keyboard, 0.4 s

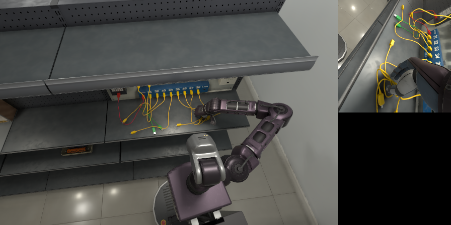R 192 895 487, 32 93 17, -92 27 28, 22, tips 12 22 105, 18 57 106, 3 57 105, -11 57 102, -23 58 92. Base. Camera 2001, -1 87 50, 100 1 0

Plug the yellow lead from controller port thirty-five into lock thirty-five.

> x19 thumb 0 7 0 index 0 -8 0 middle 0 -7 0 ring 0 -5 0 little 0 -7 0
